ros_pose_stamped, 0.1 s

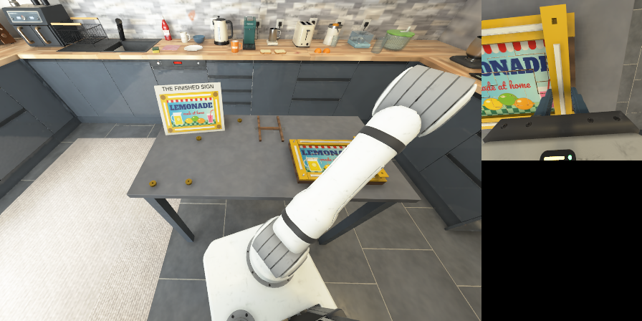R 263 -561 65, 0 0 -100, -32 -95 0, 35. Base. Head -18 50. Camera -3 126 595, 61 -20 -77, -31 -95 0
pose: {position: {x: 0.2626, y: -0.5614, z: 0.0654}, orientation: {x: -0.987, y: 0.163, z: 0.000, w: 0.002}}
gripper: {position: 0.0348}
base: {forward: 0.0000, left: 0.0000, turn_left: 0.000}
head: {pan: -0.311, tilt: 0.874}

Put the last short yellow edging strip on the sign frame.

pose: {position: {x: 0.2625, y: -0.5633, z: 0.0654}, orientation: {x: -0.986, y: 0.165, z: 0.002, w: 0.002}}
gripper: {position: 0.0248}
